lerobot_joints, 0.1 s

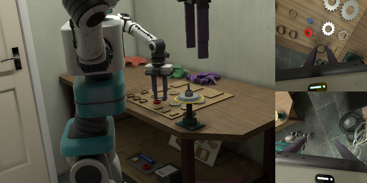R joints 0 123 27 93 -53 111 -162, 332 -425 460, 0 0 -100, 0 -100 0, 128. L joints 97 73 -119 134 76 -73 124, 307 291 74, 0 0 -100, 88 -47 0, 40. Torso joints 396. Base. Camera 135 -1299 650, 4 95 -32, 99 -6 -8
{"right_j1.pos": 0.4, "right_j2.pos": 123.1, "right_j3.pos": 27.5, "right_j4.pos": 92.8, "right_j5.pos": -52.9, "right_j6.pos": 111.4, "right_j7.pos": -161.8, "right_grip.pos": 100, "left_j1.pos": 97.3, "left_j2.pos": 73.2, "left_j3.pos": -118.7, "left_j4.pos": 133.7, "left_j5.pos": 76.2, "left_j6.pos": -73.1, "left_j7.pos": 124.0, "left_grip.pos": 31, "t1.pos": 396.4, "forward.pos": 0.0, "left.pos": 0.0, "turn_left.pos": 0.0}

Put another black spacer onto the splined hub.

{"right_j1.pos": 0.5, "right_j2.pos": 123.2, "right_j3.pos": 27.4, "right_j4.pos": 92.6, "right_j5.pos": -52.8, "right_j6.pos": 111.5, "right_j7.pos": -161.8, "right_grip.pos": 100, "left_j1.pos": 102.2, "left_j2.pos": 64.9, "left_j3.pos": -115.1, "left_j4.pos": 132.7, "left_j5.pos": 84.4, "left_j6.pos": -76.7, "left_j7.pos": 129.2, "left_grip.pos": 23, "t1.pos": 395.7, "forward.pos": -0.1, "left.pos": 0.0, "turn_left.pos": 0.0}
